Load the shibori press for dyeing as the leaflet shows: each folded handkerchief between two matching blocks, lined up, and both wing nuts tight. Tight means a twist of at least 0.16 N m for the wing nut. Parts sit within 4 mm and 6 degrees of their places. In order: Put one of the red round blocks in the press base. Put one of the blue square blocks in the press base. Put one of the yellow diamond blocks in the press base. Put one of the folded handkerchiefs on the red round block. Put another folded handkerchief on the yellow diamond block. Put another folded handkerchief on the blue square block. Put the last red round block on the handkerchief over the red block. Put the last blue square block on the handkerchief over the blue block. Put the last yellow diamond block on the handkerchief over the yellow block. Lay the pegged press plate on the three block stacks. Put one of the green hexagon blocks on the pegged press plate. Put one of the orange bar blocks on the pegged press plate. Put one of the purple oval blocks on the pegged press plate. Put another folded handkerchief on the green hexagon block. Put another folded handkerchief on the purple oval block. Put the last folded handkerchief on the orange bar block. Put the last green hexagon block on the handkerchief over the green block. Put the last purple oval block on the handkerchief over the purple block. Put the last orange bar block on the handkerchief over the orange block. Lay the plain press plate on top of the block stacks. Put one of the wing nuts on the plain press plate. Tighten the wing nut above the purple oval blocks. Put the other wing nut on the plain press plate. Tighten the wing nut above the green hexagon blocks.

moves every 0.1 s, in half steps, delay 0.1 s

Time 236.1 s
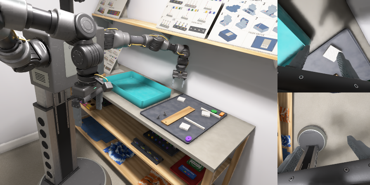C526 R466597395500600500460500409110e414509365 L599656609500600500599500484067e542569598

B558498457
B552498461
B542499468
B531499476
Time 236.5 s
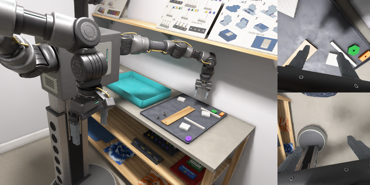C526 R472597373500600500448500415110e416509351 L632657568500600500596500471067e573569565

B519499485
R497496507 L494496508
hold
hold
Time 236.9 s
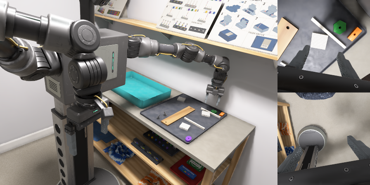C526 R473597365500600500444500417110e416509346 L642656552500600501594500466067e584569553

L500500500
hold
hold
hold
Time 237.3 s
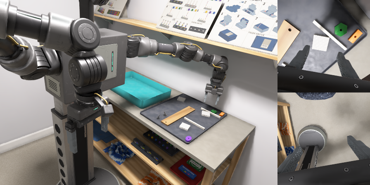C526 R473596367500600500444500417110e417509347 L642656554500600500594500467067e583569553

hold
L496516500 B500500500
L491536496500498500500
L485562494500496500500
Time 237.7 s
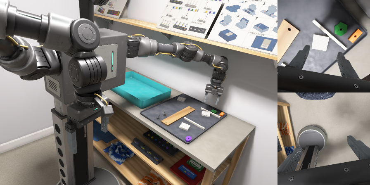C526 R473596367500600500444500417110e417509347 L641657554500600500594500467067e583570553

L484576496500496500500
L486574498
L492562499
L496544498
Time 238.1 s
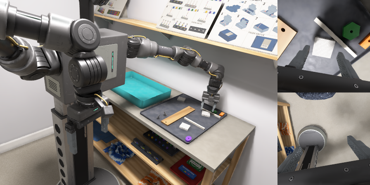C526 R473597366500600500444500417110e417509347 L639672553500600500595500469067e582577553

L500526500
L501512498
hold
L499500502500498500500
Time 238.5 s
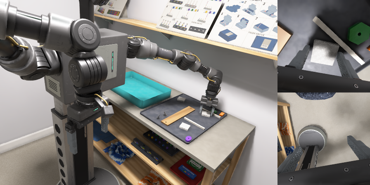C526 R473597366500600500444500417110e417509347 L638679552500600500595500469067e582582551

L499498502500498500482
hold
hold
hold
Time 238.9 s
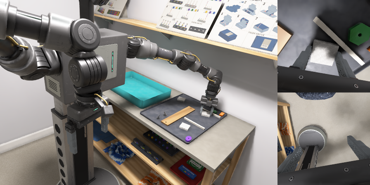C526 R473596367500600500444500417110e417509347 L638679553500600500595500470056e582582551

hold
L500500500500500500493
L500500500500500500504
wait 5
L498480499
L496460500
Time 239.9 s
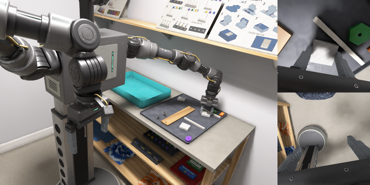C526 R473597366500600500444500417110e417509347 L638678553500600500595500470055e582582551

L480446502
L456444507
L420458514500496500500
L393474518497492501500
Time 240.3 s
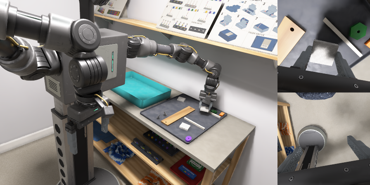C526 R473597366500600500444500417110e417509347 L632668554501600501595500470055e579574563

L380478522497486501500
L376472526499484502500
L381470537499482502500
L385468547499480502500
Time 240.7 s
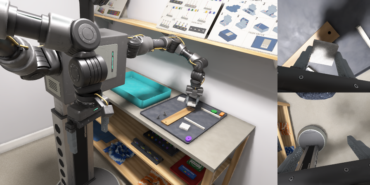C526 R473596367500600500444500417110e417509347 L607662559501600501598499479055e564566586

L390468560499478502500
L393468568498476504500
L394468573497476501500e395456560
L396470573499476502500e391460552
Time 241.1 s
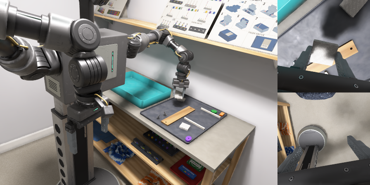C526 R473596367500600500444500417110e417509347 L584655572501600500600499496055e545556602

L397470570499478502500e386462545
L397470570499480502500e383460536
L402472568499482502500e384462528
L408478565499484502500e394466516
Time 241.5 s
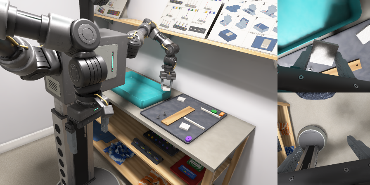C526 R473597367500600500444500417110e417509347 L563649587500600500599500511055e521547612

L420488566500488500500e405478510
L431496571500490500500
L439500579
L441502584
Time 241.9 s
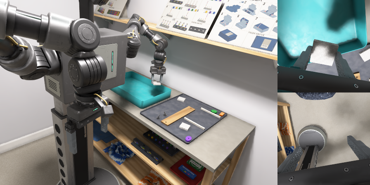C526 R473596366500600500444500417110e417508347 L546647602500600500598500520055e500542615

L454500568502498501500
L470500546
L486500522
L495500507
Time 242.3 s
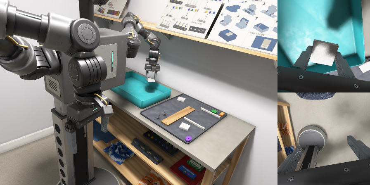C526 R473596367500600500444500417110e417508347 L538647615500600500598500521055e490540614

hold
hold
hold
B497500502
B489500508
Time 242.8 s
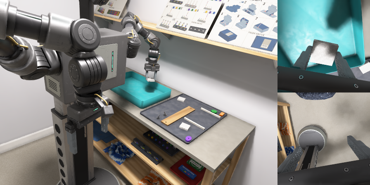C526 R473596367500600500444500417110e417508347 L538647615500600500598500521055e489540614

B477500517
L496500505 B466499525
L492500508 B455499533
R494496508 B447498538
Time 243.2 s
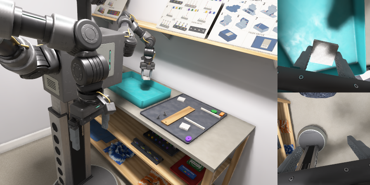C526 R473597373500600500448500415110e417508351 L525647625499600501597500526055e476539622

B440498544
B436497547
L498498499 B435497548
B436497547
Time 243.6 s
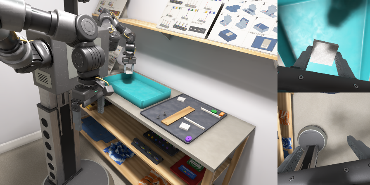C526 R467597395500600500459500409110e415508365 L486647651500600500593500538055e438539641

B439498544
B443498540
L502498496500500500500 B451498536
R504502495 B460499530
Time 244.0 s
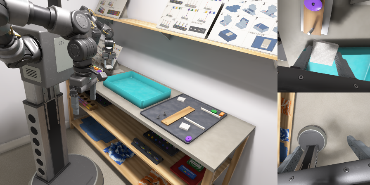C526 R457596416500600500472500404110e410508379 L442647673500600500587500550055e396539656

L503500497 B472499520
L508500497 B484500512
R507504494
hold
